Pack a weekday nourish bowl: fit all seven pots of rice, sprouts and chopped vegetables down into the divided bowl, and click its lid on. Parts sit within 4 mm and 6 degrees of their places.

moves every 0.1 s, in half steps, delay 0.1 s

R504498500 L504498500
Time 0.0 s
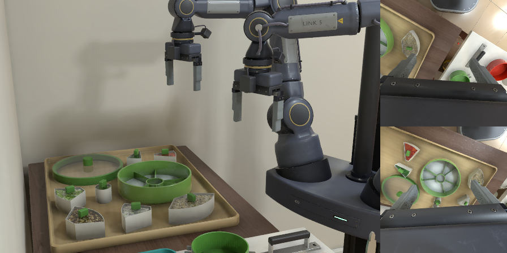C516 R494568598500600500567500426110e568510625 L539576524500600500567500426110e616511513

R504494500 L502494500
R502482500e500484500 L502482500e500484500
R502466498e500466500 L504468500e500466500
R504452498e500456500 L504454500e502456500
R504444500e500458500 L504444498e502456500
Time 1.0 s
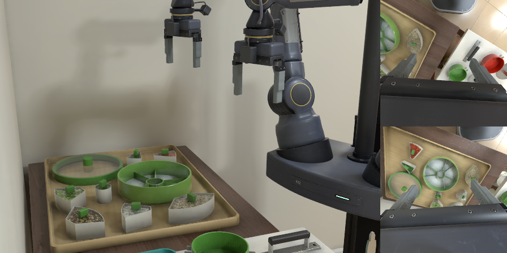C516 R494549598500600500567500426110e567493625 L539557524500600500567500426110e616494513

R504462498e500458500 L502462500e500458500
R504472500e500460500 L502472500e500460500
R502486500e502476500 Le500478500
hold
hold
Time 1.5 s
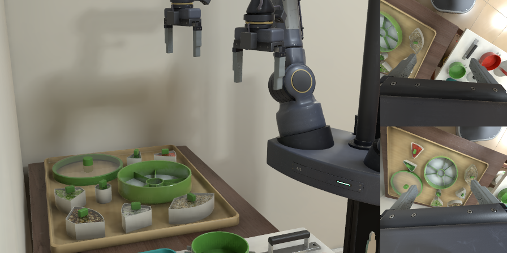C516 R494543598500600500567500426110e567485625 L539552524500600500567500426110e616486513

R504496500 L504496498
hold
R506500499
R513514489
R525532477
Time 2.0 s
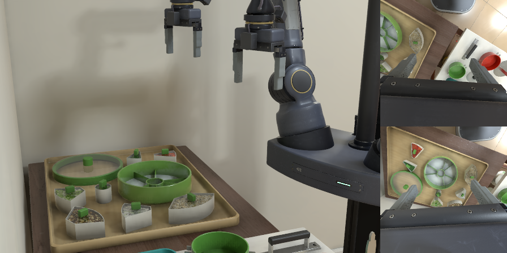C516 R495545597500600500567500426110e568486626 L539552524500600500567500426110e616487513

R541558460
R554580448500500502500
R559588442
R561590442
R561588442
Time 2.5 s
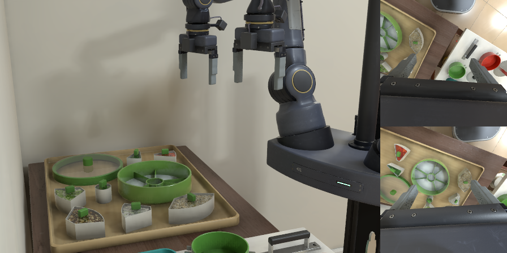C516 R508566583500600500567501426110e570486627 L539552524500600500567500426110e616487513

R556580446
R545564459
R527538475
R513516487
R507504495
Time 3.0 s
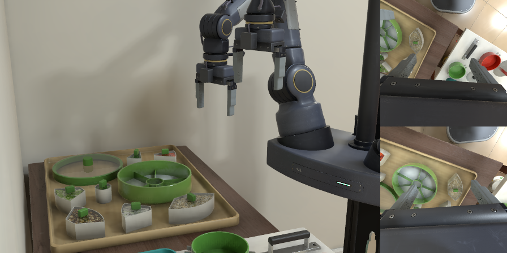C516 R517581574500600500567501426110e564486625 L539552524500600500567500426110e616487513

hold
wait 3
R504496502
hold
hold
hold
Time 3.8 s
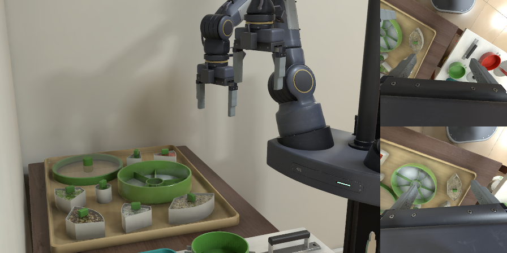C516 R517580574500600500567500426110e565486625 L539552524500600500567500426110e616487513

B501497496
B503487484
B505472468
B507458453
L495500510 B508449441
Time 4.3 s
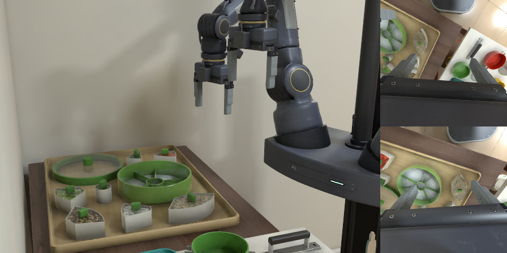C516 R512580585499600501562501422110e561486637 L530552534500600500562500422110e602487520

R500500504 B509444435
B509442433
B509443433
B508450442
B507458452
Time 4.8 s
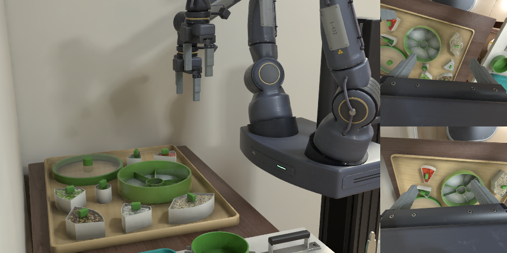C516 R495581633500600500541500409110e556486670 L500552579500600500541500409110e568486547

B505472468
B503487483
B507495495
B519496501
B533492501
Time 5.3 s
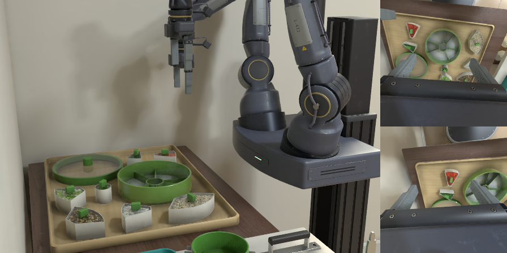C516 R492580649499600500534500406110e553486678 L492551594500600500534500406110e557486554

B540489500
B536489500
B523493500
hold
hold
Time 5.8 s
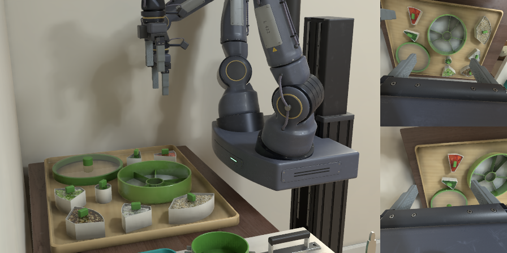C516 R472581648500600500534500406110e538486677 L473552593501600500534500406110e542486553

hold
hold
hold
hold
hold
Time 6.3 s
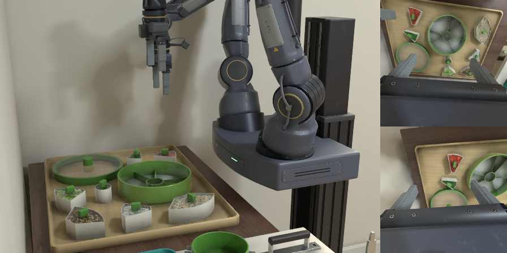C516 R474581648500600500534500406110e537486677 L475552593500600500534500406110e542487553

hold
L500516484500502500460
L496538463500502500460
L493564439500504502460
L490584422500506502500
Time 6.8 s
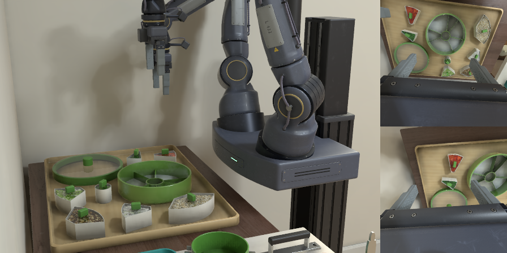C516 R474580648500600500534500406110e537486677 L474558588500600500532500405103e541487550

L489592414500508500460
L488596412500508500460
L488598410500506500461
L490596412500506500500
L490594412500508502500
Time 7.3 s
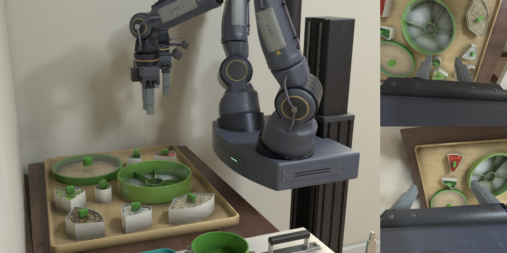C516 R474580648500600500534500406110e538486677 L470584565500600500526500403031e535490542

L490596412500508502500
L488596412500508500500
L487594414500506500500
L487592416500506502500
L489588418500506502500
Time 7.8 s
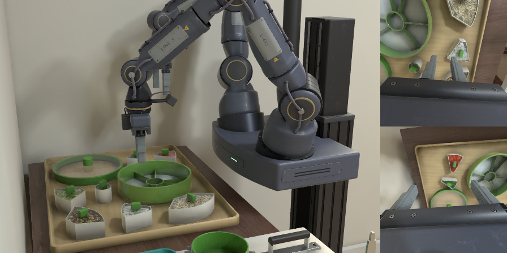C516 R474580648500600500534500406110e538486677 L466611541500600500519500402028e522500533

L493566439500506502500
L496540461
L500518482
L502504496498500500500
L502498500
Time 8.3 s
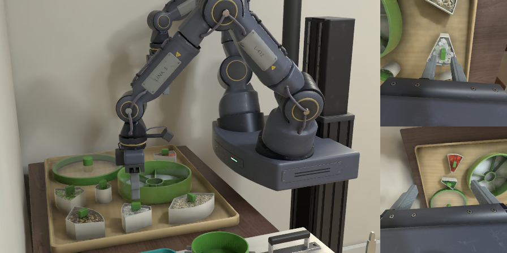C516 R474580648500600500534500406110e538486677 L464624529500600500516500401028e517507528

hold
hold
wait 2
L502496500
hold
hold
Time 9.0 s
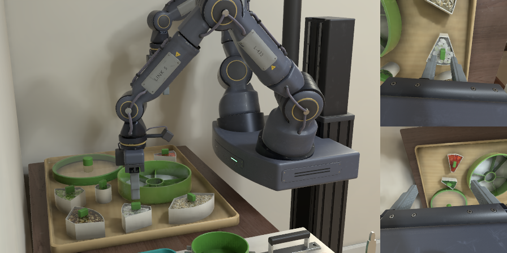C516 R474580648500600500534500406110e538486677 L464623529500600500516500401028e517507528

hold
L502518502
L502536504502500500500
L502542502
L502534500500500500481
L502520500
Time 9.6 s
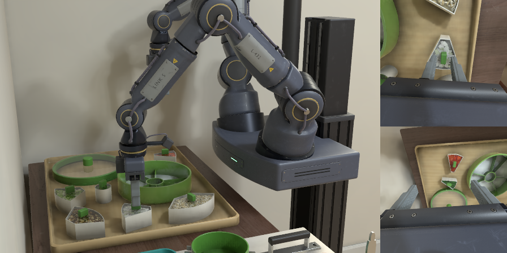C516 R474580648500600500534500406110e538486677 L464631530500600500516500401028e512511528

L502506500
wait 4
L502500500500500500497
hold
hold
L502466518500486500500
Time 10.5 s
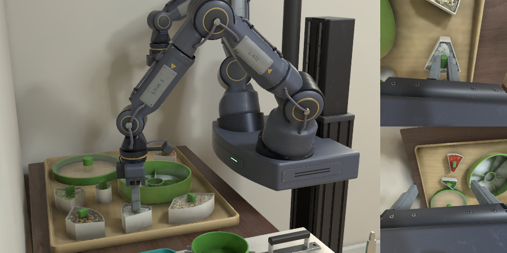C516 R474580648500600500534500406110e538486677 L464633530500600500516500401012e512512528

L506434539500468500500
L509418567500446502500
L510422588500426500500
L509442598500418500500
L509466600500416500500
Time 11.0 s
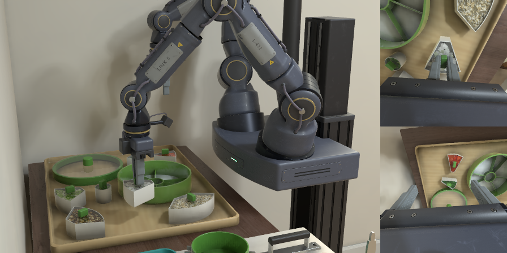C516 R474580648500600500534500406110e538486677 L466614549499600500565500424012e520499544

L512488596500418500500
L510496594502420500500
L508498569502440500500
L505498543500464500500
L504500519500482500500
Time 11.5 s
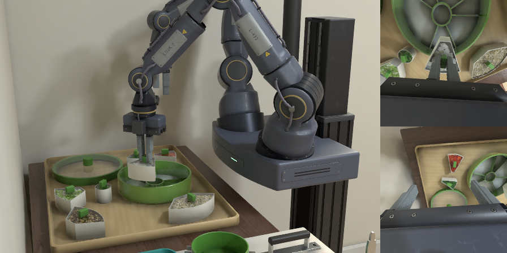C516 R474580648500600500534500406110e538486677 L468613569500600500596500472012e522498562

hold
L502498498
hold
L502500500
L502512498
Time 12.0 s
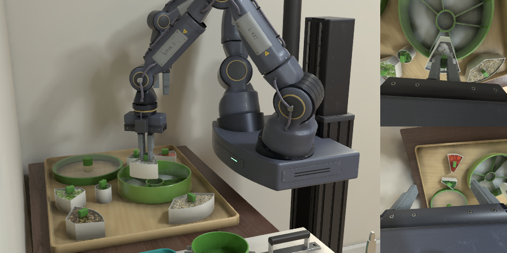C516 R474580648500600500534500406110e538486677 L468613570500600500597500476012e522498563

L502524498
L502534498
L500538500
L502540500
L502540500
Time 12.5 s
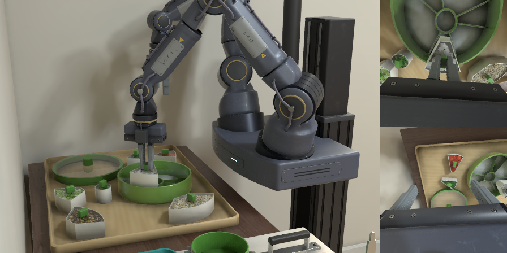C516 R474580648500600500534500406110e538486677 L468623570500600500597500476012e516502564

L502540498
L502536498
L502522498
L502512498500500500517
hold
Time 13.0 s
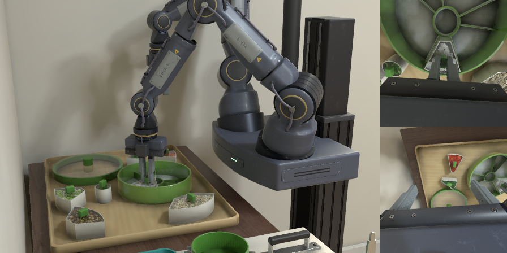C516 R474580648500600500534500406110e538486677 L468631570500600500597500476012e511507565

hold
hold
hold
L502498500
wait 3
L502478498
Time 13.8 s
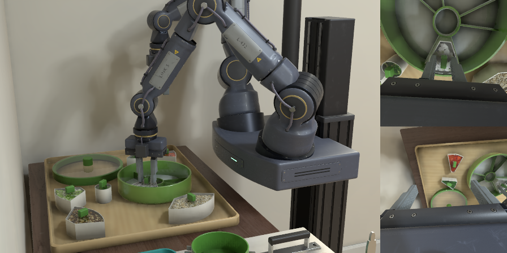C516 R474580648500600500534500406110e538486677 L468631570500600500597500476029e511507565

L502460498
L506462497500496500500
L515476488500490500500
L538490468500472500500
L564496447500450500500
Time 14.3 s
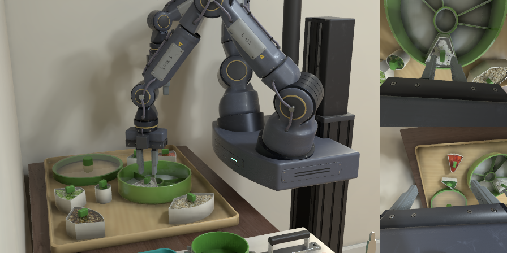C516 R474580648500600500534500406110e538486677 L470624568500600500598500482029e517501564

L582498431500436500500
L591500423500428500500
L591500423500428500500
L587500427500430500500
L567500443500448500500
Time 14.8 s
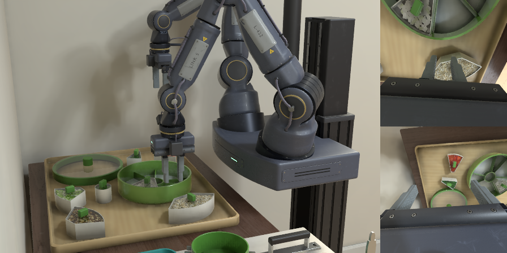C516 R474580648500600500534500406110e538486677 L492624549500600500590500543029e526494557

L542500464500468500500
L522498484500484500500
L509498495
hold
hold
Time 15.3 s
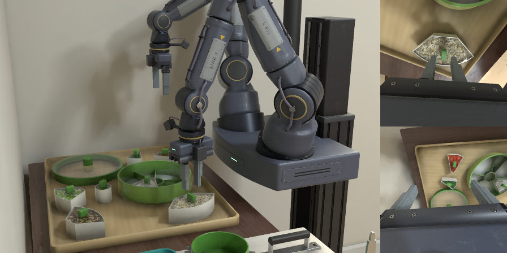C516 R474580648500600500534500406110e537486677 L500624542499600501579500562029e528493554

L500518500
L500536500
L502540500
L502532500500500500480
L502518500
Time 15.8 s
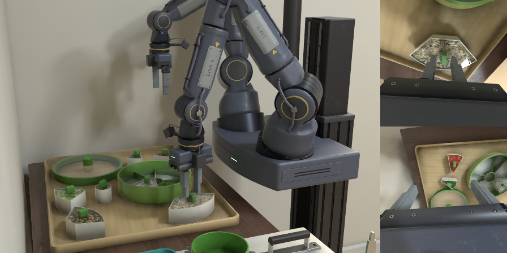C516 R474580648500600500534500406110e537486677 L500631543500600500579500562029e520498552

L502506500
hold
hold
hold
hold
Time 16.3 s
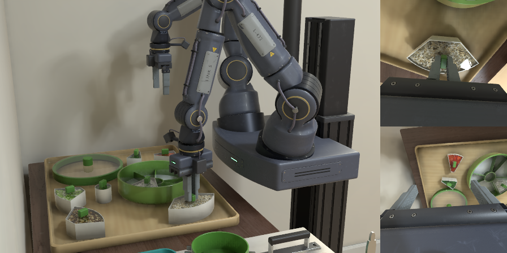C516 R474580648500600500534500406110e538486677 L500633543500600500579500562012e520499552

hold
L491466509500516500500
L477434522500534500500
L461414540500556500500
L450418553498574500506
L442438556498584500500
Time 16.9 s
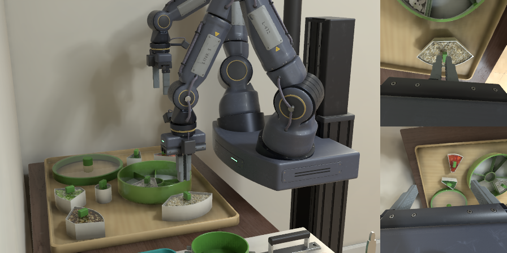C516 R474580648500600500534500406110e538486677 L492617550500600500596500526007e532491558

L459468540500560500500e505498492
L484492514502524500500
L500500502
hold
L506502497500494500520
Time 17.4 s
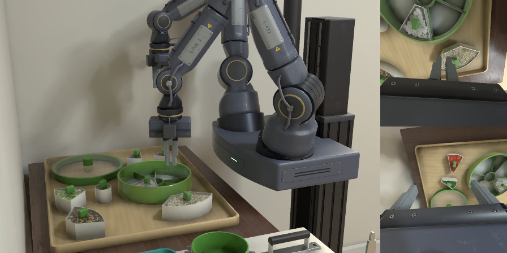C516 R474580648500600500534500406110e538486677 L486613556500600500600500499008e532491556

L525522477500468500500
L545544457500442500500
L552550451500430500500
L547546455500436500500
L529526473500462500500
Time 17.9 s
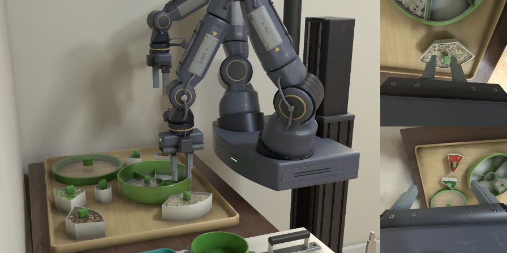C516 R474580648500600500534500406110e537486677 L496623546500600500589500545028e528493555

L511508491500486500500
hold
L502498500
L502500500
L502518500500502500500
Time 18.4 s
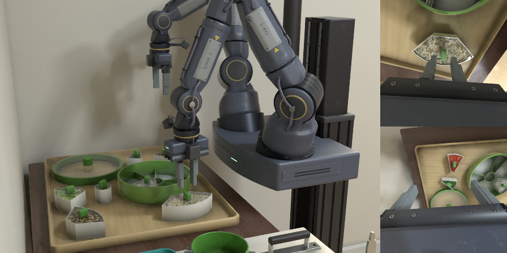C516 R474580648500600500534500406110e538486677 L497624545500600500586500551028e527494555

L502534500
L502538500
L502532500500502502479
L502518500
L502506500500500500500
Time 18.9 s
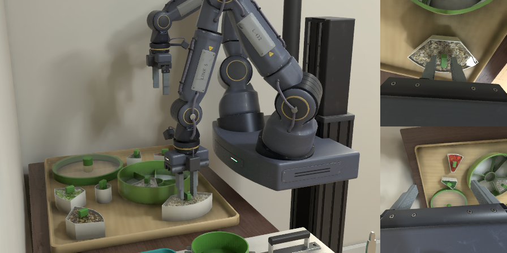C516 R474580648500600500534500406110e538486677 L497632545500600500587500549028e519499553

hold
hold
hold
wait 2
L502466500
L500434502500502500500
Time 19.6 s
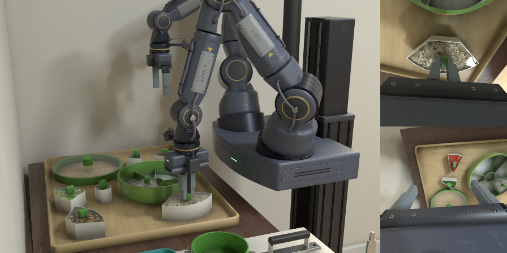C516 R474580648500600500534500406110e538486677 L497630545500600500587500549012e521497554

L491418511500516502500
L477422524500536500500
L457444542500562500500
L442470556498582500500
L435488563500590500500
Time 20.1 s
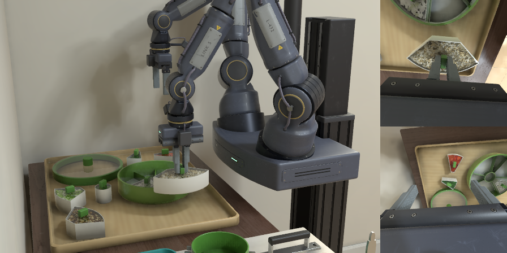C516 R474580648500600500534500406110e537486677 L488614554500600500600500507012e532491558

L434496565500594500500
L434498565500596500500
L434498565502596500500
L435498563502594500500
L432498565502594502500
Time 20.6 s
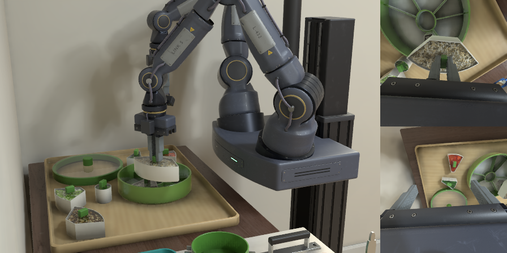C516 R474580648500600500534500406110e538486677 L471613570501600500574499433012e521498558

L437498561502590502500
L441496560500588500500
L457496544500566500500
L473498527502540502500
L489498513502520502500
